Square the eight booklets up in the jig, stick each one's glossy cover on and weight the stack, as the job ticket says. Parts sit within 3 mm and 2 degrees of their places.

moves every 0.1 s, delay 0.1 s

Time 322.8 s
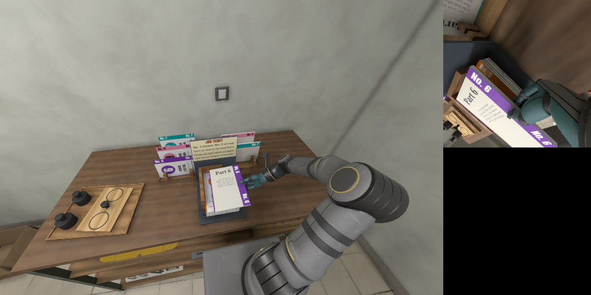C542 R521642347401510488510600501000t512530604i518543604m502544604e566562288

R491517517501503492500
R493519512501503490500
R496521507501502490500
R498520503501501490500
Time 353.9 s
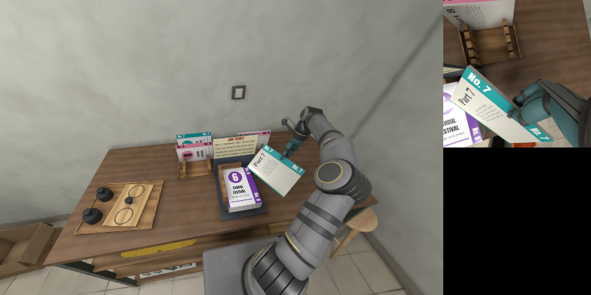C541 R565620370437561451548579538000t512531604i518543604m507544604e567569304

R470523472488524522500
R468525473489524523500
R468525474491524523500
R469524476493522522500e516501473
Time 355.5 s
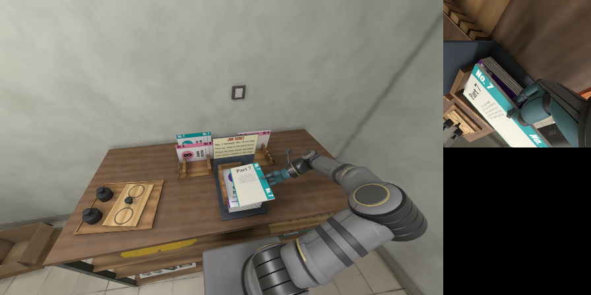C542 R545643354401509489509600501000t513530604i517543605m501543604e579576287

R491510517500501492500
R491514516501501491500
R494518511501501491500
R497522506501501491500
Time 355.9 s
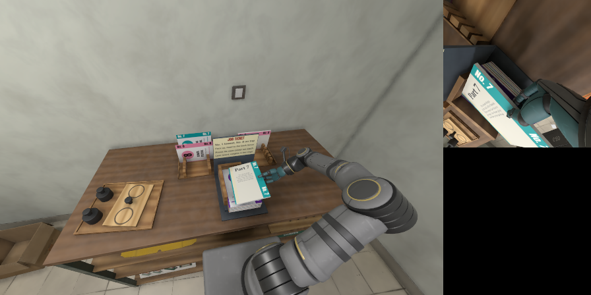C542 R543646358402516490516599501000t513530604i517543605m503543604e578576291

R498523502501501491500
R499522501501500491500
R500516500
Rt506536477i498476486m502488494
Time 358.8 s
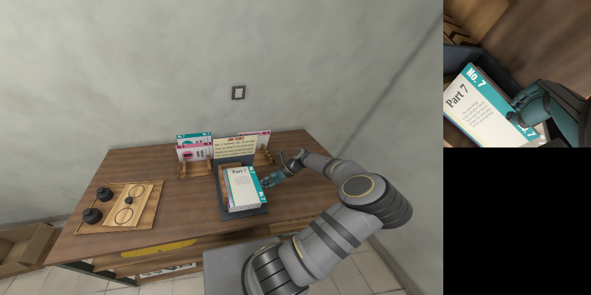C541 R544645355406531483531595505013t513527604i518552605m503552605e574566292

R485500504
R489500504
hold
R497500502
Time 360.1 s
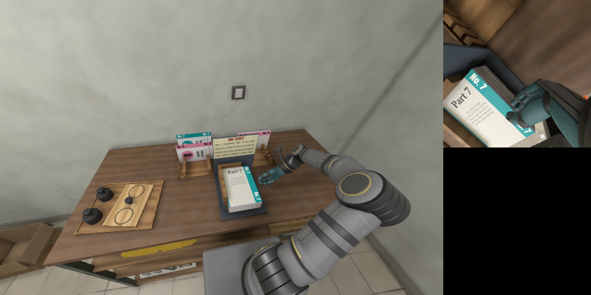C541 R543640357407531483531595505012t513527604i518552605m504551606e572564292

R484446515503489488500e474482503
R473443520504485483500e468482509
R465442523506482480500e465485513
R460442525508480478500e464488516
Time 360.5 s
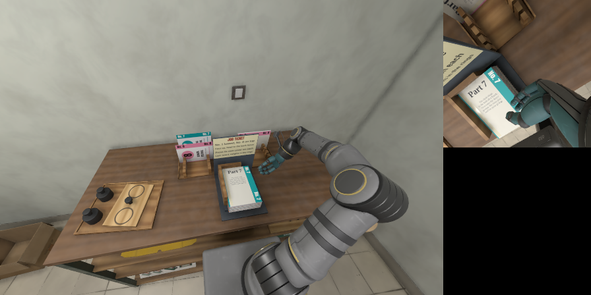C541 R539623361413543475541590512012t513527604i518552605m503551605e565559292

R457444526510479478500e465492519
R455446526512478478500e466496521
R454450527513478478500e467500523
R454455528515478479500
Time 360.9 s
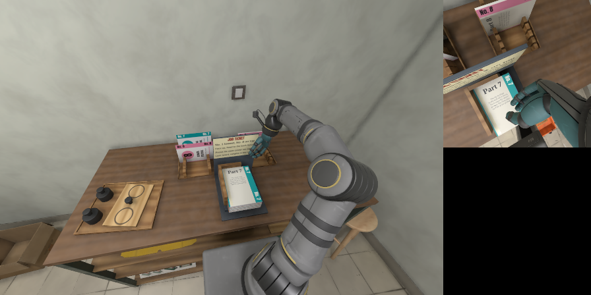C541 R527606369433565463557576531012t513527604i518552605m503551605e553556297

R453461529516478480500
R453469530517478481500
R452477531518478482500
R452488534519478483500
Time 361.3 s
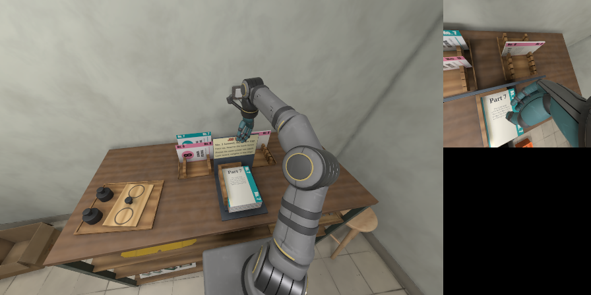C541 R513594377460583462561555557012t513527604i518552605m503551605e542557305

R451497536520478484500
R451507539522478486500
R451514541523478487500
R451521542524478488500
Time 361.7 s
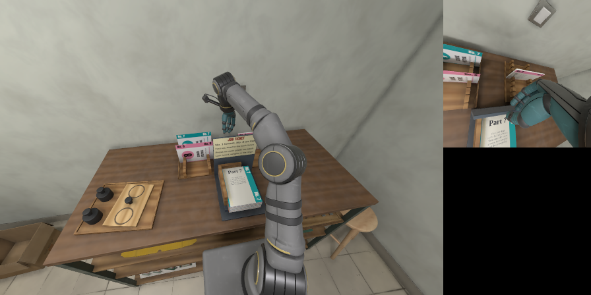C541 R499592389484595475552530580012t513527604i518552605m503551605e531561312

R451526543524478489500
R451530543524477491500
R452532544525477493500e486517513
R453534545525477495500
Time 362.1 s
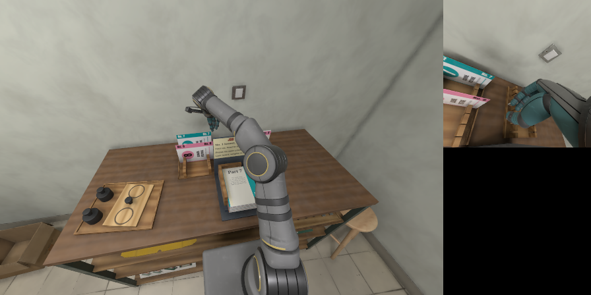C541 R484599403500600498533502594012t513527604i518552605m503551605e523565315

R453536545526477497500
R453537545526477498500
R454538543526478499500
R458536539523479501500
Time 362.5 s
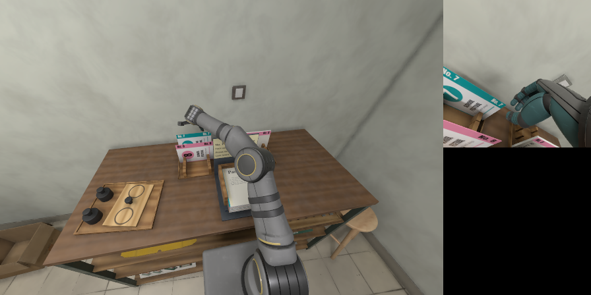C542 R472617420503597526510474596012t513527604i518552605m503551605e520579321

R464532535520481502500
R472526527516485502500
R481519520512489502500
R489512512
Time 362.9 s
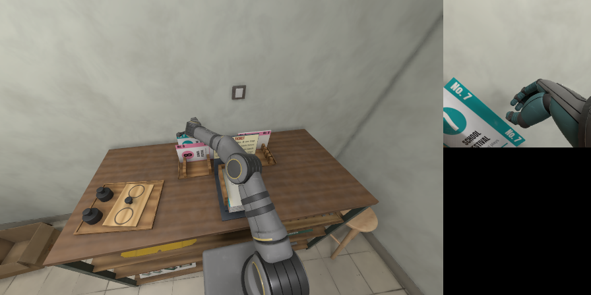C542 R459627432495588547491452587012t513527604i518552605m503551605e514589325

hold
hold
hold
hold
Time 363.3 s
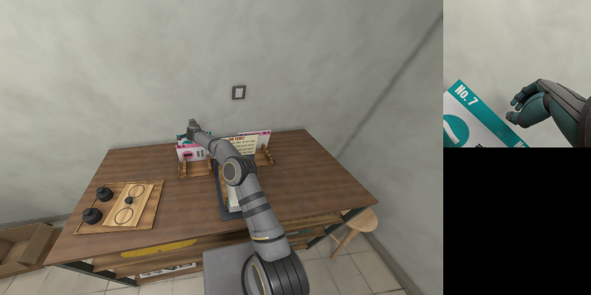C542 R456624428492585552486447584012t513527604i518552605m503551605e513588319

hold
hold
R502499500
hold
R502499500
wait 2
R501502500498500500500
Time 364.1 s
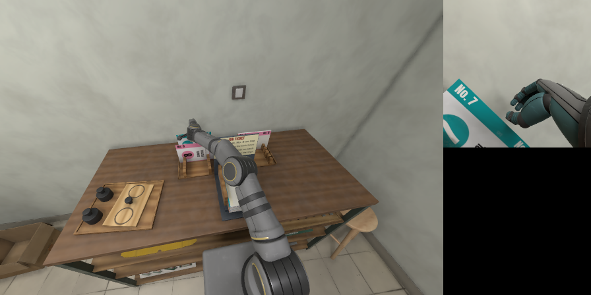C542 R456630435491585552486447584012t513527604i518552605m503551605e513593326

R501506500495500499500
R501509501493500499500
R501512501492499499500
R501515500493499499500
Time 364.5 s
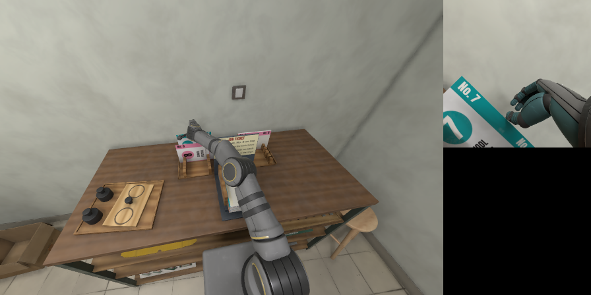C542 R457632435492587548486451586012t513527604i518552605m503551605e512595327

R501518500495500499500
R501519500
R501518500499500500500
R501513500
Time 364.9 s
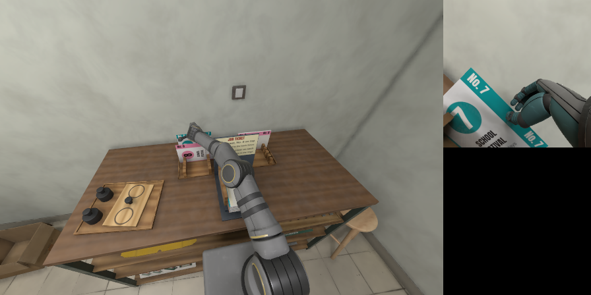C542 R457637435493590543485456589012t513527604i518552605m503551605e511599328

hold
hold
hold
hold
Rt500501500i500498500m500498500
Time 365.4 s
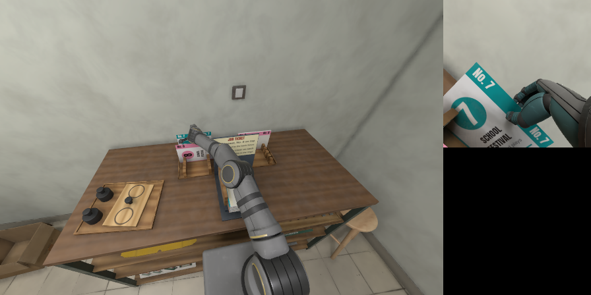C542 R457640435493590543485456589012t513527604i518552605m503551605e511600328

Rt500504500i500496500m500496500
Ri500496500
Ri500495500m500496500
Rt500503500i500495500m500496500
Rt500503500i500495500m500496500
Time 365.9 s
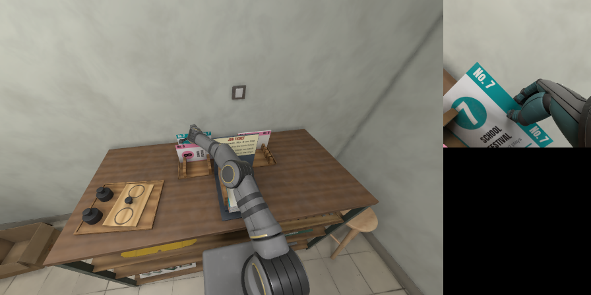C542 R457640435493590543485456589004t513531604i518547605m503547605e511600328

Rt500503500i500495500m500495500
Rt500501500i500497500m500498500
Rt501514494i499490495m501496497
Rt504529485i498480489m501493495
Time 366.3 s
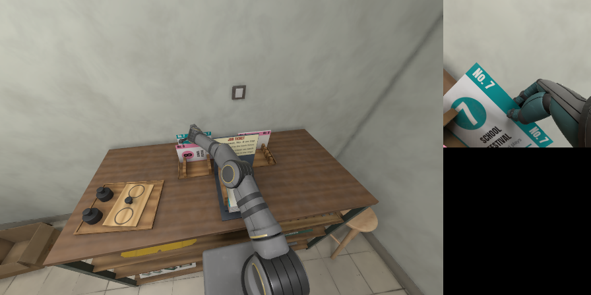C542 R457640435493590543485456589000t513531605i518544606m503543605e511600328

R501498500t506538475i498475483m501489492
R501489500503500501500t506535477i498477485
R501478499507500501500t506535477m501488493
R501465499511500502500t506534478i498476485
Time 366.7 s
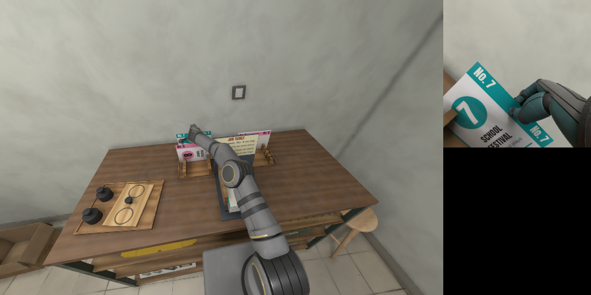C542 R457633428492589544485455588000t513535603i517542605m504543604e512594321

R501454498512500502500e507473492
R500445493509501502500
R499439486504503501500
R497433473498506500500
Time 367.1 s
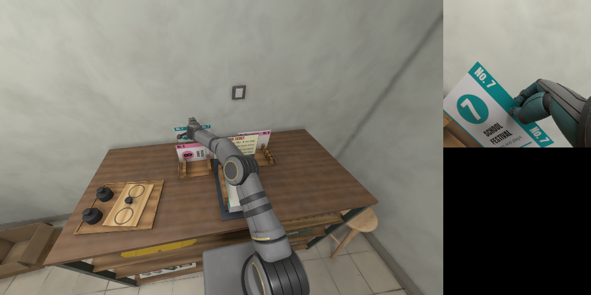C541 R453616432491584553486446583000t513535603i517542605m503542604e511583324

R496430460492509499500
R495433448488511499500
R495439440485513499500
R496453437482514499500
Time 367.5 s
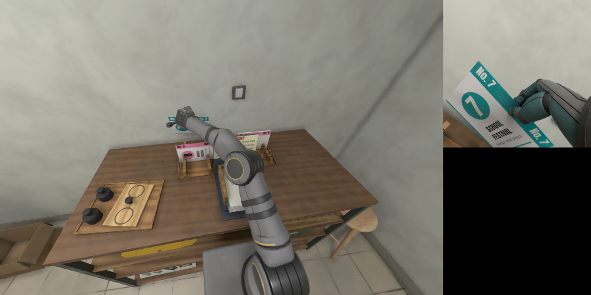C541 R452595420496588548494452588000t513535603i517542605m503542604e512572318

R499467436480515500500
R504482436478517501500
R510494436475519502500e499488487
R519503439474520504500e507488490
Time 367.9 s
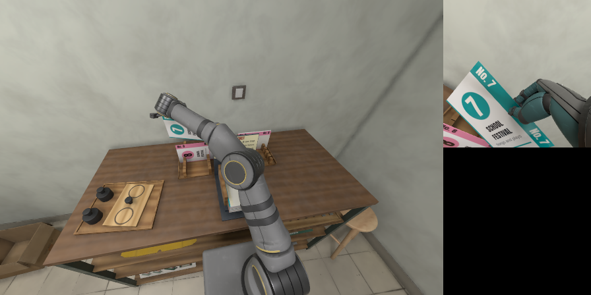C541 R452585399502596529510471595000t513535603i517542605m503542604e510565311

R528509445473520505500e516486492
R537513451473520507500e525484490
R545516455473520508500
R551518459473520510500
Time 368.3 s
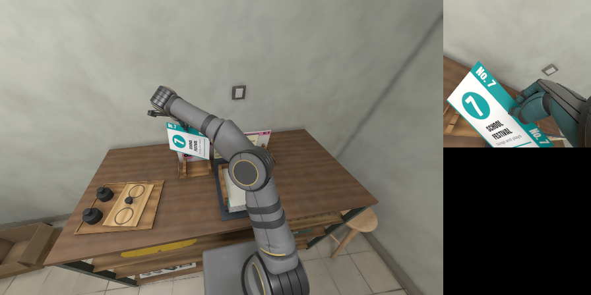C541 R461588381499600500531500595000t513535603i517542605m503542604e514560307

R555520462473520511500
R558521465474520513500
R560523466475520514500
R561525468476520516500
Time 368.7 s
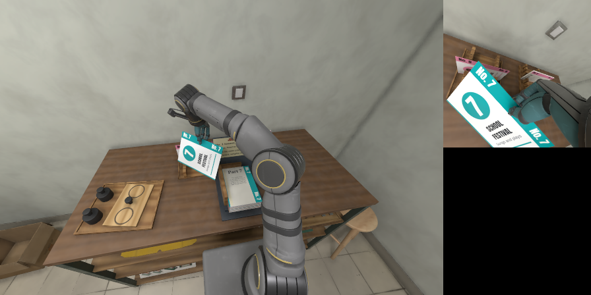C541 R477594368484595474548530583000t513535603i517542605m503542604e526554302

R562526470477520517500
R563527474478520518500
R563527477479521519500e520492475
R562528482480521520500
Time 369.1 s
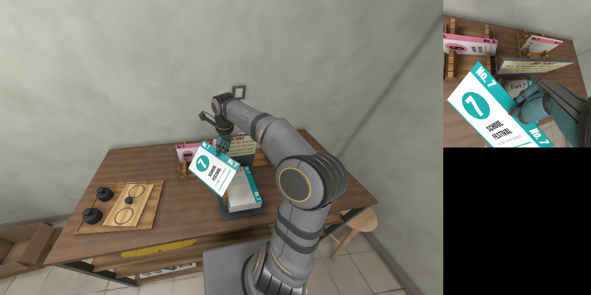C541 R495602359461582458555557561000t513535603i517542605m503542604e535548291

R562529485482521521500
R561531489484521522500
R560532492485521522500
R558534494487521523500
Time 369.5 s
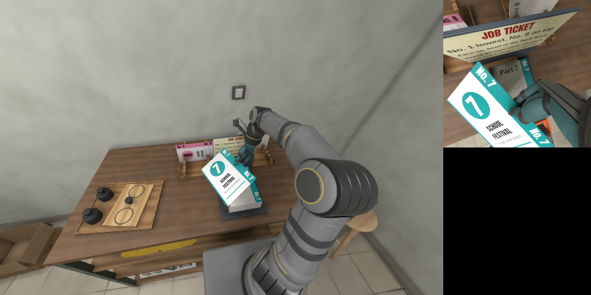C541 R514611354434561456550579535000t513535603i517542605m503542604e541547287

R556537496488521523500
R554542497490521523500e549522509
R551546497491521523500
R544549497493520522500
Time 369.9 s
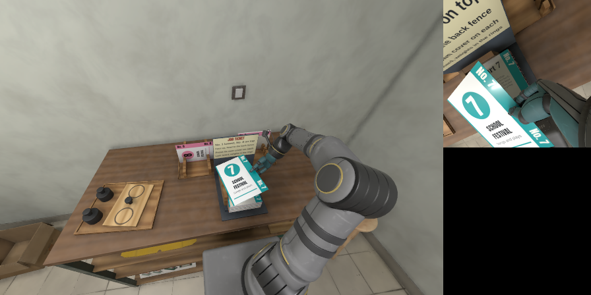C541 R531622353413536467533593513000t513535603i517542605m503542604e553552289

R536549497494519520500
R526542498496515515500
R517533498498511511500
R509521499499507506500
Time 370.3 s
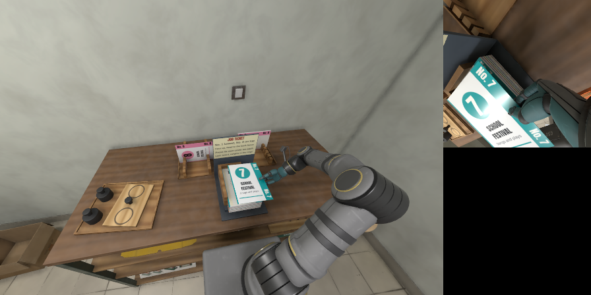C541 R542636353402514483514599502000t513535603i517542605m503542604e568562292

hold
hold
hold
hold
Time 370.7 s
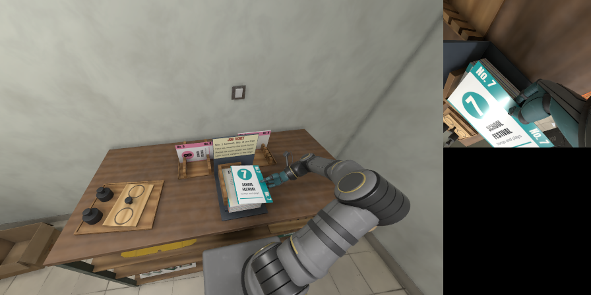C541 R543640353401510488510599501000t513535603i517542605m503542604e572565292

hold
Rt505533478
hold
R499500501
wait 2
R497502505501499497500
R495505509501499494500
R492508514501499491500
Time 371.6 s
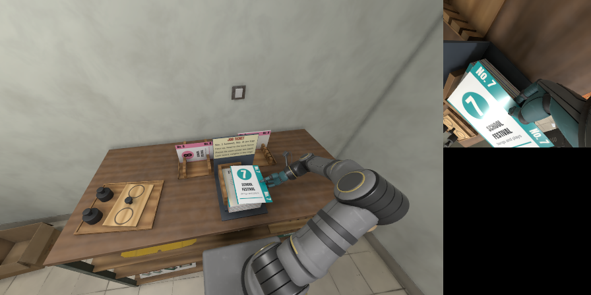C541 R543640354402512487512599502000t513535603i517542605m503542604e572565293

R491510515501499490500
R492512513501499491500
R495513509501499494500
R498511505
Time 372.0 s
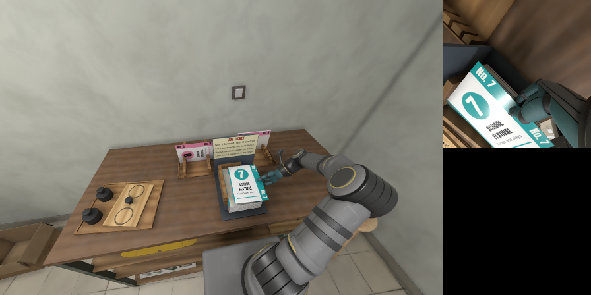C541 R540644358403522486522598503000t513535603i517542605m503542604e569565296

hold
R499503501500500499500
hold
hold
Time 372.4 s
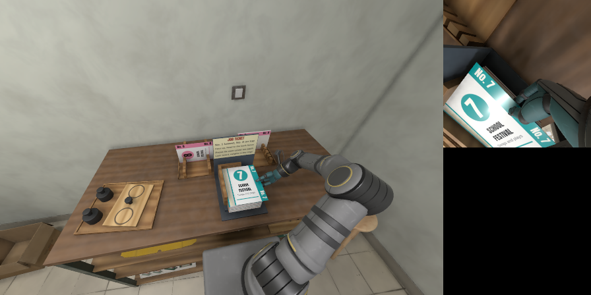C541 R540646359404524486524597503000t513535603i517542605m503542604e569566297

hold
Rt503527485i498481489m502491495
Rt501510496i499493497m501497499
Rt500499500i500501500m499500500
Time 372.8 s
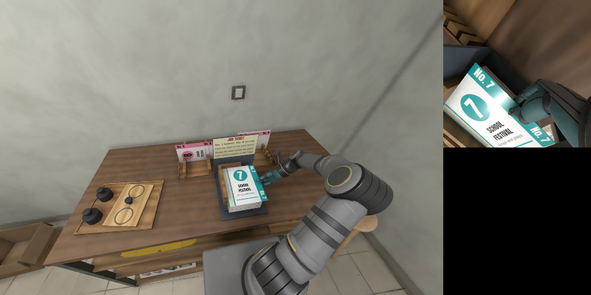C541 R540646358404524486524597503000t513535603i518542605m505543604e569565297

Rt500499500i500501500m497501500
Rt500499500i500502500m498502500
Rt500499500i500502500m499502500
Rt500495500i500506500m500507500
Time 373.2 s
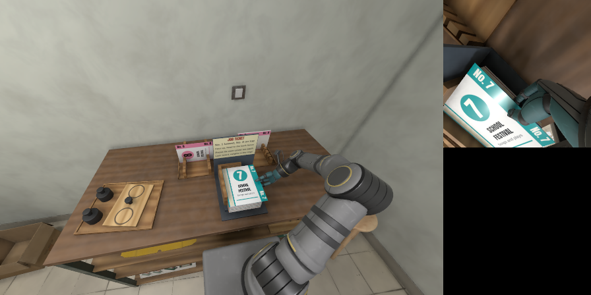C541 R540646358404524486524597503000t513532604i517544605m502545605e569565297

Rt500494500i500507500
Rt500496500
Rt500498501m501502501
R501500501
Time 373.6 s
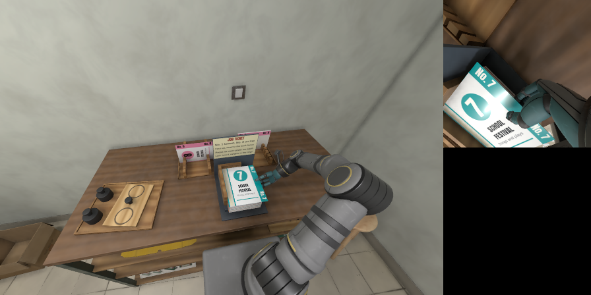C541 R540646358404524486524597503011t512527604i517551605m503551605e569565297

R507501502
R513502503
R519502503
R521500502500500499500
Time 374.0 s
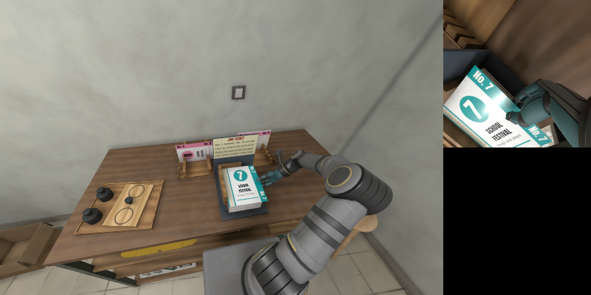C541 R542647359404524486524597503012t512527605i517552605m503551605e570566298

R518496497501499497500
R512493492501498495500
R503492490501497494500e495489490
R496493491e493489491
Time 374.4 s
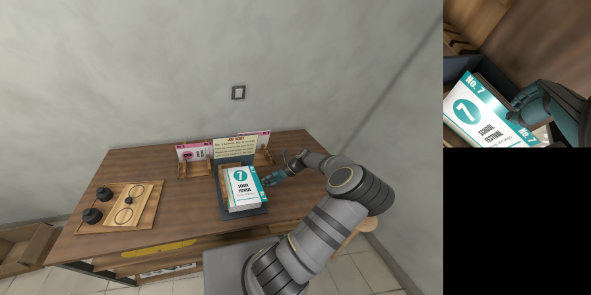C541 R547646358405527485527596504012t512527605i517552605m503551606e570566297

R489496493500498497500e493491494
R483497496e493492497
R480499498
R480499499
